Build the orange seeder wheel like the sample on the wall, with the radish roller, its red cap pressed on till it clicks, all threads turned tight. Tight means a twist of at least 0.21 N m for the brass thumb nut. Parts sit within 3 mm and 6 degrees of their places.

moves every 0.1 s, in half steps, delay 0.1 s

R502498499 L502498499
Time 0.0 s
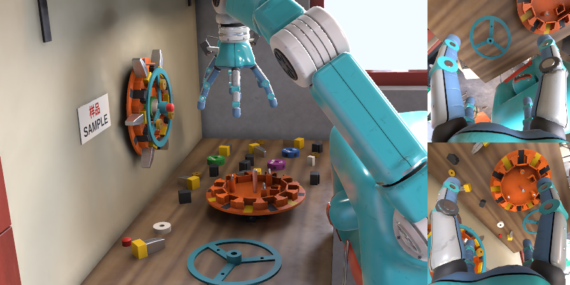C517 R514571603500600499495499400126t500427623i572500623m500572623r428500623e574546632 L514566523500600499506501600126t500573623i573500623m500427623r427500623e540531459

E509510
E529535
E555567
E574591
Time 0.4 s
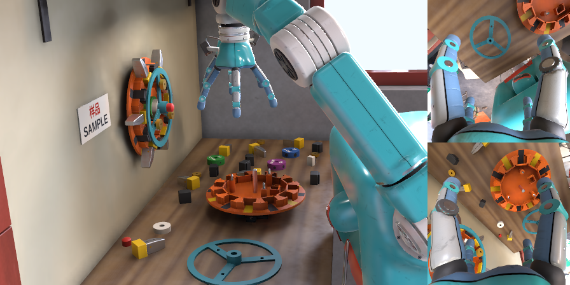C517 R514572603500600499495499400126t500427623i572500623m500572623r428500623e574546632 L514566523500600499506501600126t500573623i573500623m500427623r427500623e540531459

E578595
E564577
hold
hold
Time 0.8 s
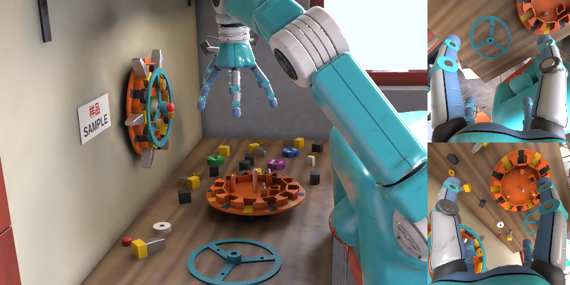C517 R514572603500600499495499400126t500427623i572500623m500572623r428500623e574546632 L514566523500600499506501600126t500573623i573500623m500427623r427500623e539531459

hold
hold
hold
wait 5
Re502492504 Le498490498
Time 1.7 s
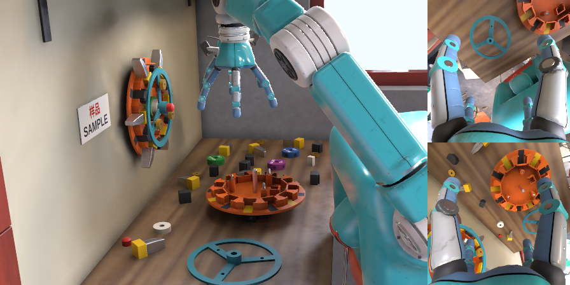C517 R514572603500600499495499400126t500427623i572500623m500572623r428500623e574546632 L514566523500600499506501600126t500573623i573500623m500427623r427500623e539531459

R502498500
R502500500e504486506 L502498500e498482494
Re504486506 Le498480494
Re506482506 Le498476494
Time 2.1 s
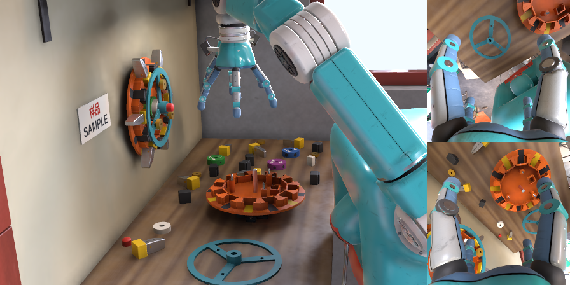C517 R514571603500600499495499400126t500427623i572500623m500572623r428500623e575543633 L514566523500600499506501600126t500573623i573500623m500427623r427500623e539527458

Re506482506 L502500500e496480494
Re506480506 Le496476494
Re504478508 Le496472492
Re506476508 Le496470494
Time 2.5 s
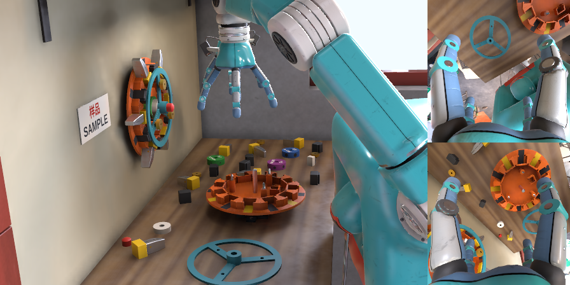C517 R514572603500600499495499400126t500427623i572500623m500572623r428500623e576540634 L514566523500600499506501600126t500573623i573500623m500427623r427500623e539524457

R502498500e506474506 L502500500e494470494
Re506472506 Le494468494
R502500500e506470508 Le494466494
Re504468506 Le494466496
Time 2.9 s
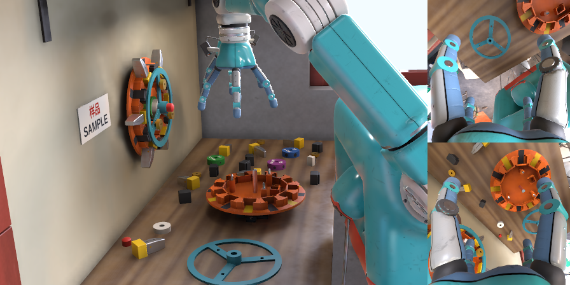C517 R514572603500600499495499400126t500427623i572500623m500572623r428500623e577534635 L514566523500600499506501600126t500573623i573500623m500427623r427500623e538517456

R502498500e504468506 Le494466498
R504498500e504468506 Le494466498
Re504468506 L502498500e494466498
Re502468504 Le494468498
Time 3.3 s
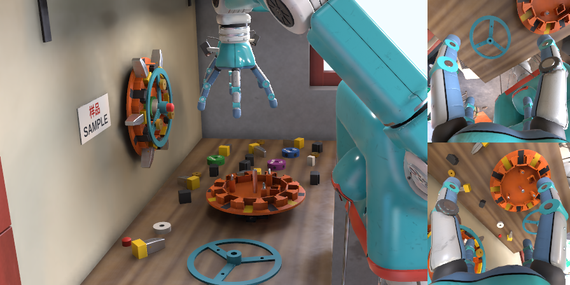C517 R514572603500600499495499400126t500427623i572500623m500572623r428500623e578525636 L514566523500600499506501600126t500573623i573500623m500427623r427500623e536508455

Re500468504 Le492470500
R502498500e500468504 L502498500e492470500
R502496500500498500500e500466504 Le492468502
Re498466504 Le492468502
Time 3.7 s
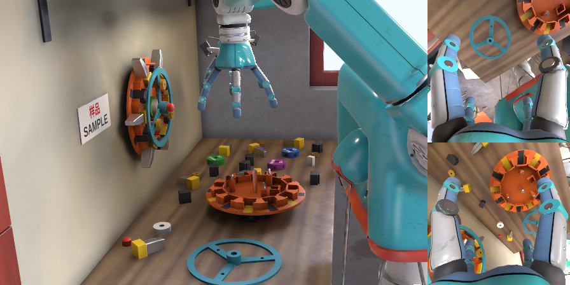C517 R514572603500600499495499400126t500427623i572500623m500572623r428500623e578520637 L514566523500600499506501600126t500573623i573500623m500427623r427500623e535503456

R502498500e498464504 Le492468504
Re498464502 L502498500e492468504
Re496464502 Le492470504
Re496464502 Le492470504
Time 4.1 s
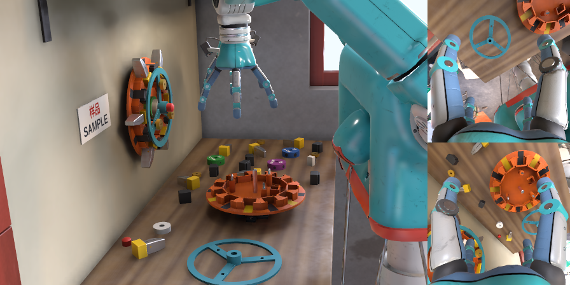C517 R514572603500600499495499400126t500427623i572500623m500572623r428500623e577512638 L514567523500600499506501600126t500573623i573500623m500427623r427500623e533496457

R504496500e496462500 L502496498e492470506
Re494462500 Le492472506
Re492464500 Le492472506
Re490464501 L502498500e492474508
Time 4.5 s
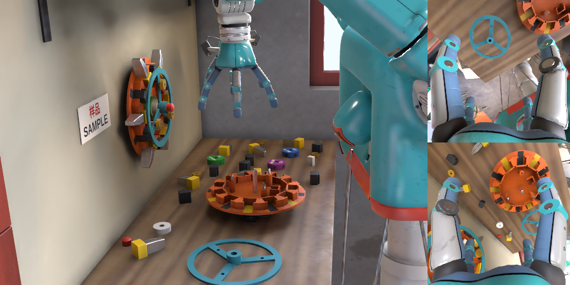C517 R514572603500600499495499400126t500427623i572500623m500572623r428500623e576504638 L514566523500600499506501600126t500573623i573500623m500427623r427500623e531490458

R502496500498500500500e490464501 L502498500e492474508
Re490466501 Le492476508
Re490472499 Le494480506
Re492478498 Le494484506
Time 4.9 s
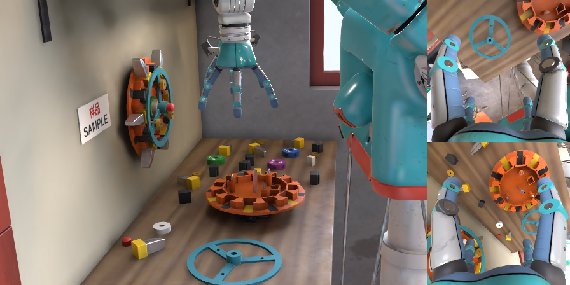C517 R514572603500600499495499400126t500427623i572500623m500572623r428500623e574496638 L514566523500600499506501600126t500573623i573500623m500427623r427500623e530484460

Re492482498 Le496486504
Re494484498 Le496488504
Re494486498 Le498490504
L502494500
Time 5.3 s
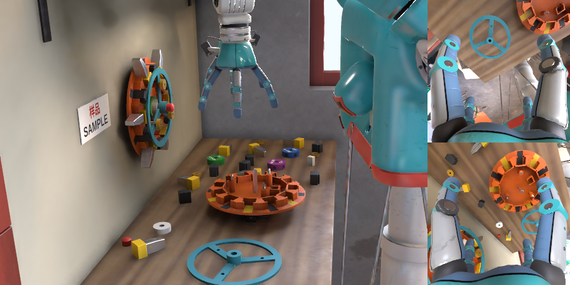C517 R514572603500600499495499400126t500427623i572500623m500572623r428500623e572492638 L514566523499600499506501600126t500573623i573500623m500427623r427500623e529481461

R502496500e498492500 Le498494502
L502496500
hold
hold
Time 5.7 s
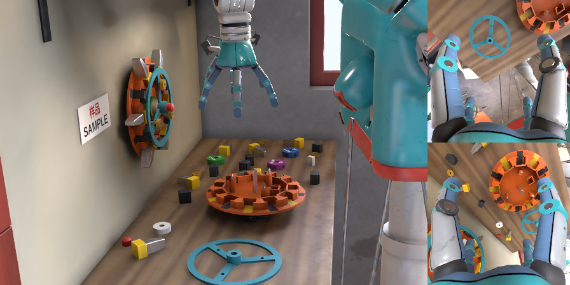C517 R514572603500600499495499400126t500427623i572500623m500572623r428500623e571490637 L514566523499600499506501600126t500573623i573500623m500427623r427500623e529479461

hold
R501508488500508500500t500504500i496500500m500496500r504500500 L499506486t500496500i496500500m500504500r504500500
R503522474500518500500t500512500i488500500m500488500r512500500e476510497 L496516468500498500500t500488500i488500500m500512500r512500500
R502542456500530500500t500512500e460522498 L491532446500494500500t500488500i488500500m500512500r512500500
